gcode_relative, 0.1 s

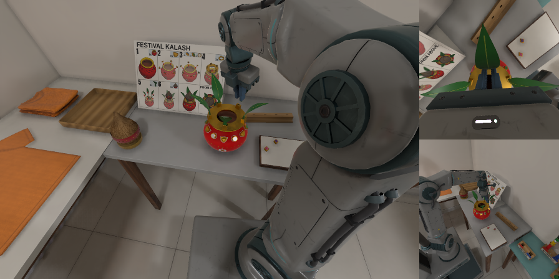R 491 82 211, 19 -17 -97, -67 -74 0, 9. Base. Camera 0 155 558, 64 4 -77, 6 -100 0

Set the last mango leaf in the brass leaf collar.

G91 G1 X0.0 Y0.0 Z0.0 A0.0 B0.0 C0.0 S0.0
